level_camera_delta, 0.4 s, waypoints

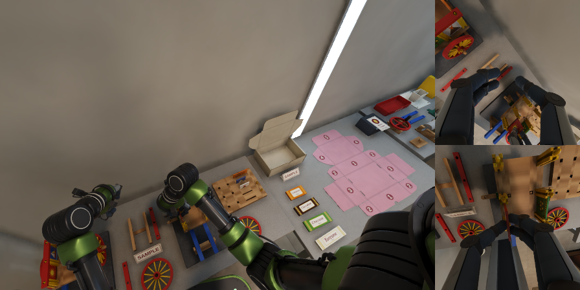R -145 756 273, 9 100 3, 91 -10 40, 0, tips 0 -8 145, 12 8 146, -12 8 146. L -364 672 277, -19 94 30, 34 -22 91, 26, tips 0 22 145, 12 -20 146, -12 -21 146. Base. Head -10 51. Camera 1793, 0 78 62, 100 0 0

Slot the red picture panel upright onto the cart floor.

R500514500t500512494i500490496m500490495 L501500500500500500499t500499500i500500500m500502500 B500500500
